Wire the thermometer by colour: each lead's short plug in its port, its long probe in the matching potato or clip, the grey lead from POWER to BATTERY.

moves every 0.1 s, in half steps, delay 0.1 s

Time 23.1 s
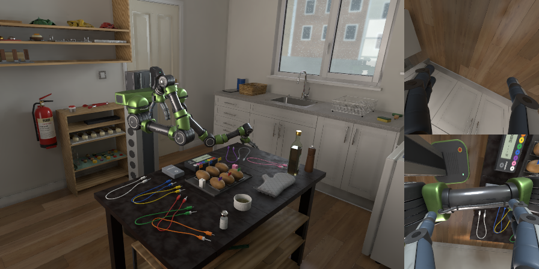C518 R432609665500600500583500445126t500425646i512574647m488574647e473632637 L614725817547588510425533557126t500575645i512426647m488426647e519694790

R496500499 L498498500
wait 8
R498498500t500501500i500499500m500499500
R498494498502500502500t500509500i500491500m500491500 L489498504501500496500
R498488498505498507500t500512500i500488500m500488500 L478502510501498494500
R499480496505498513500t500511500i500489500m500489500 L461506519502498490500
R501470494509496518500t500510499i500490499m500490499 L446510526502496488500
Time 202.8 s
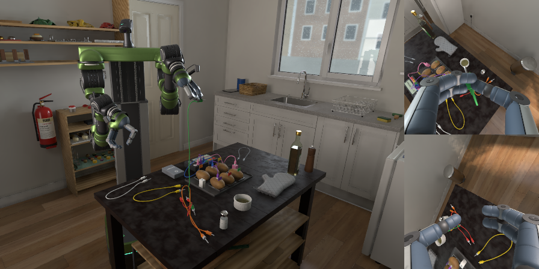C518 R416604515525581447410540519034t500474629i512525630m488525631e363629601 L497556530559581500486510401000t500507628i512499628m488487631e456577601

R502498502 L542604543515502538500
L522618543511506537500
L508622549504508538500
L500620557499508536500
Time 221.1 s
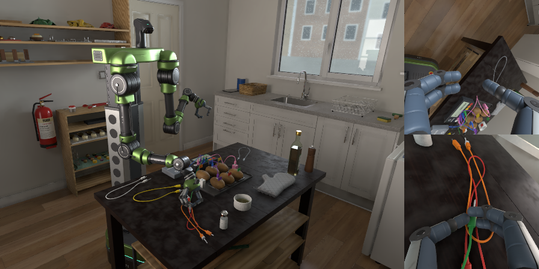C518 R487693541496566425410465475001t500489629i512502630m488512631e395646614 L509640777538591485591460486035t500526629i512475630m488475630e446645723

R500500500t500518486
Ri500491494m500481489
Ri500491494
hold
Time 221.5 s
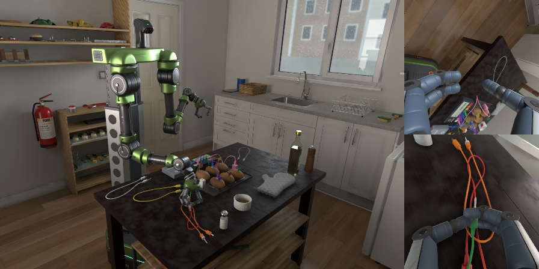C518 R487694541496566425410465475000t500493626i512497626m488513631e395646614 L509640777538591485591460486035t500526629i512475630m488475630e446645723

hold
hold
hold
hold
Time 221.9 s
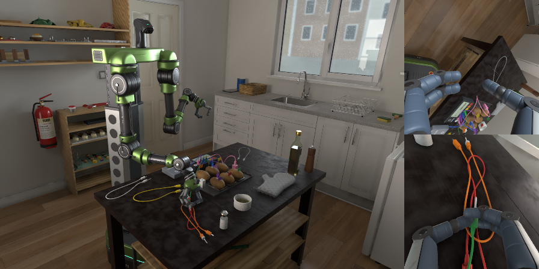C518 R487694541496566425410465475000t500494626i512497626m488513631e395646614 L509640777538591485591460486035t500526629i512475630m488475630e446645723

hold
hold
R498486500
R498472500
R498454500500500498500
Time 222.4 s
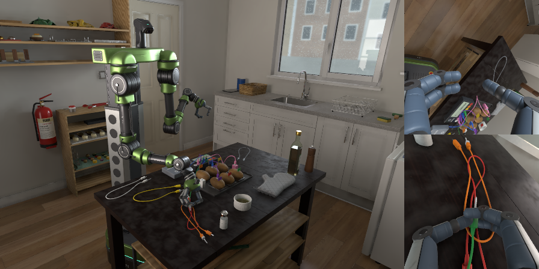C518 R487693541496566425410465475000t500494626i512497626m488513631e395646614 L509640777538591485591460486035t500526629i512475630m488475630e446645723

R498438502501502496500
R502414509505504495500
R509396518510506492500
R521388537517504489500
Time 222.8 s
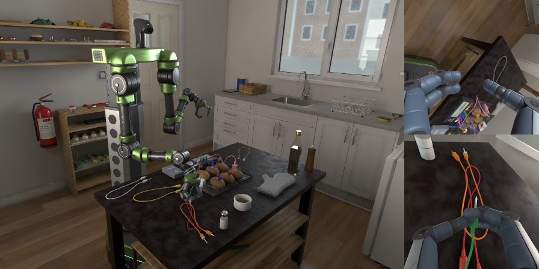C518 R487683541496566425409467475000t500494626i512497626m488513631e395646614 L509640777538591485591460486035t500526629i512475630m488475630e446645723

R532392554523502486500
R539400567527498487500
R545408577531496486500
R549416582533494486500
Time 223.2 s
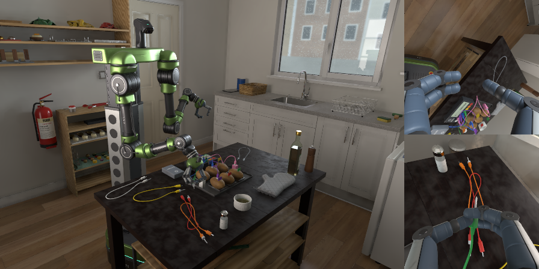C518 R492665550500575434407477473000t500494626i512497626m488513631e400646612 L509640777538591485591460486035t500526629i512475630m488475630e446645723

R552422584537496487500
R552432584539496490500
R550440582542496492500
R549450578542496492500
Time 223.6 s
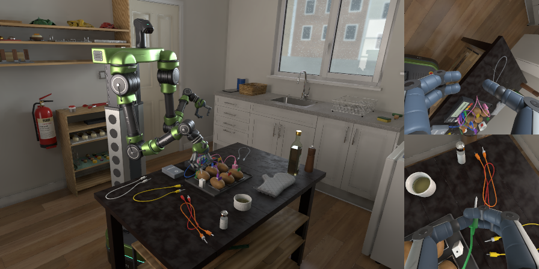C518 R502651565508587452406490467000t500494626i512497626m488513631e410645609 L509640777538591485591460486035t500526629i512475630m488475630e446645723

R551456572544498495500
R553460570544498497500
R559464569545498499500
R564466568545496499500
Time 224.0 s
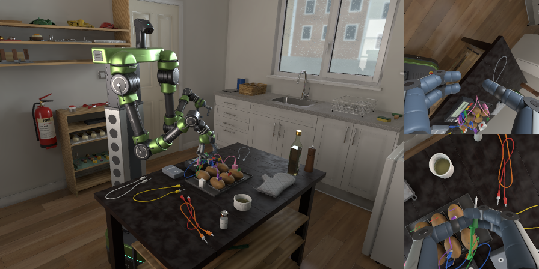C518 R512642581512597479407504464000t500494626i512497626m488513631e425641605 L509640777538591485591460486035t500526629i512475630m488475630e446645723

R569468569545496501500
R571470570544496503500
R573474570544496505500
R574476568544496505500
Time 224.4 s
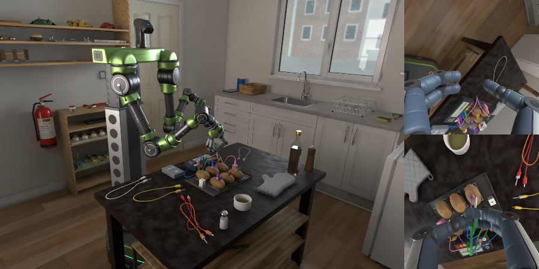C518 R523638592511599502407511464000t500494626i512497626m488513631e435637603 L509640777538591485591460486035t500526629i512475630m488475630e446645723

R572480566543496507500
R571484564543496509500
R569492563541498508500
R568512565541498510500
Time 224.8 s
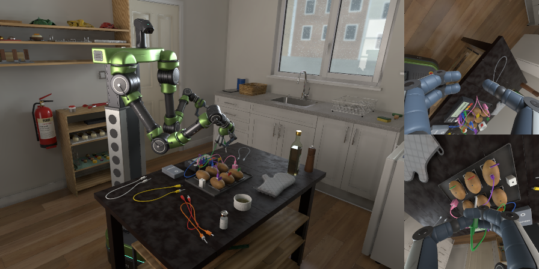C518 R536634605505596528407515465000t500494626i512497626m488513631e446630601 L509640777538591485591460486035t500526629i512475630m488475630e446645723

R570534568539500510500
R564562564537504510500
R558586557532512511500
R541608541527518510500
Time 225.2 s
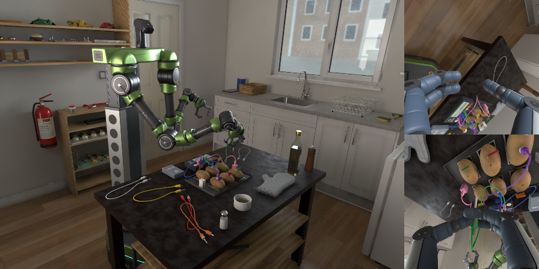C518 R549639617499587550406517469000t500494626i512497626m488513631e454625601 L509640777538591485591460486035t500526629i512475630m488475630e446645723

R523616525521520508500
R508610510513518505500
R500590502506514501500
R496558499502510500500
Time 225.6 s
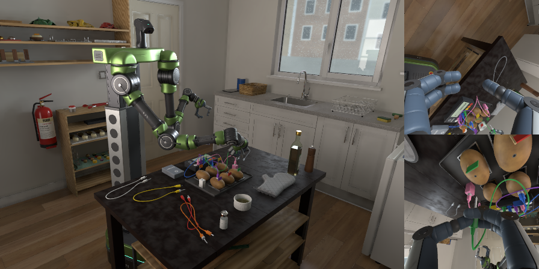C518 R555660624500578562403514482000t500494626i512497626m488513631e453626602 L509640777538591485591460486035t500526629i512475630m488475630e446645723

hold
hold
hold
hold
